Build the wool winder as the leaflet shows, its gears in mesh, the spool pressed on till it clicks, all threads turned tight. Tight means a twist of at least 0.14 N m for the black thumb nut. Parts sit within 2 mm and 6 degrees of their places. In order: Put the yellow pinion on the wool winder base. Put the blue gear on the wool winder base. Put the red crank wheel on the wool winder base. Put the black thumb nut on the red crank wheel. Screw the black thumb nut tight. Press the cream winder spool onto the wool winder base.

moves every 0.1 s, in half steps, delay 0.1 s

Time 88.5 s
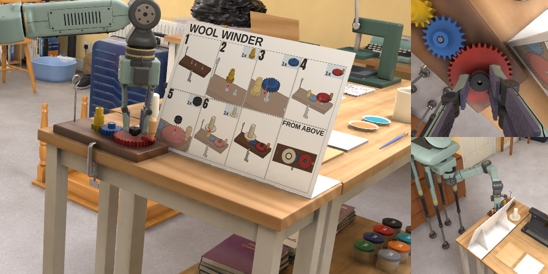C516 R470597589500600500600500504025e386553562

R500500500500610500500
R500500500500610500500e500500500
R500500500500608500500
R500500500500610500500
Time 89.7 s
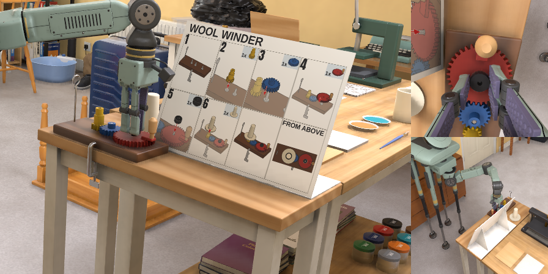C516 R471598589500600500435500424025e386555562

R500500500500608500500e498506501
R500500500500610500500e498488496
R500500500500584500500
R500500500500544500500
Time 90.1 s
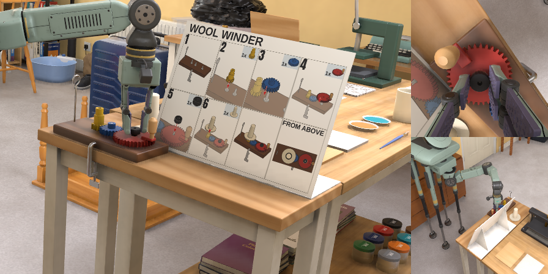C516 R471598589500600500401500489025e386555562

hold
R500500500500502500500
hold
hold
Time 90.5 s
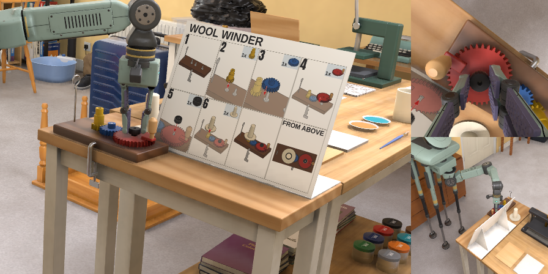C516 R471598589500600500400500501025e386555562

R500500500499520498500
R500500500500540500500
R500500500500550500500
R500500500499550498500
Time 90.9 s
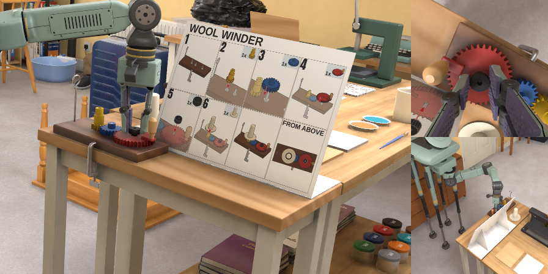C516 R471598589500600500403500523025e387556562

R500500500500550500500e497498499
R500500500500550500500e498480494
R500500500500550500500
R500500500500548500500
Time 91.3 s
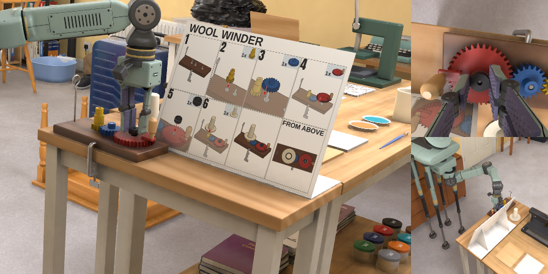C516 R471598589500600500416500554025e386554562

R500500500500534500500
hold
hold
hold
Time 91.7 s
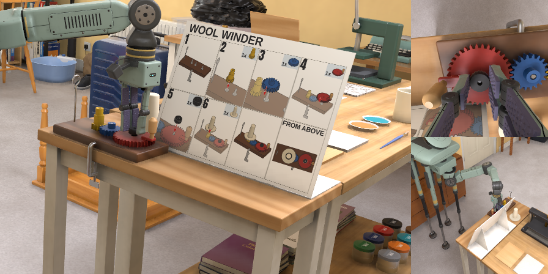C516 R471598589500600500425500566025e386555562

R500500500500502500510
R500500500500502500506
hold
hold
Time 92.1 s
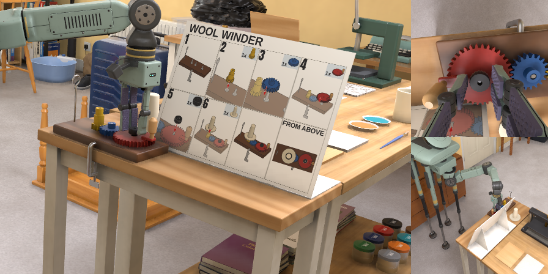C516 R471598589500600500425500566031e386555562

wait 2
R500474500
R498448501499496498500
R496430500506474493500
R490432498510448487540
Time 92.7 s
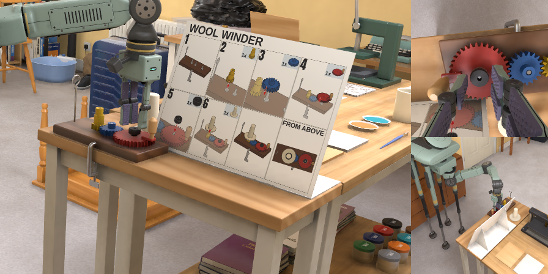C516 R470591589501600500423501564031e386551561

R486442497514424481540
R481450497515408474540e438458468
R480458498513402469540e431470466
R480458500508402462540e438498476
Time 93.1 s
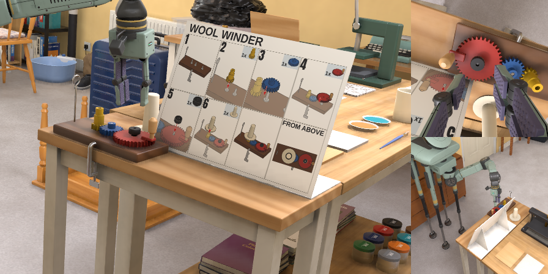C516 R467579588512598514402510515046e375543555

R482460503504404457534e441508479
R483462505500406454500e443500474
R483462505499408451500e445500473
R483462507495410448500e453524485
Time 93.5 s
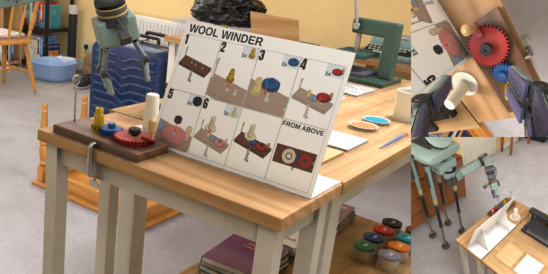C516 R464571589526592530421538452081e363544550

R483464512491410443500e456530488
R486466513488414440500
R487464516485416435500
R489464520483422434500
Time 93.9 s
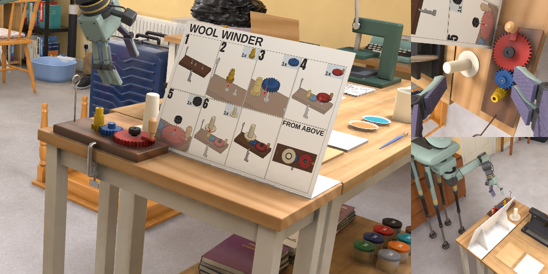C516 R461564591538581545483554417084e354548546

R490466528478424429500
R494470533478428427500
R498480542476434423500
R507492551474440424500
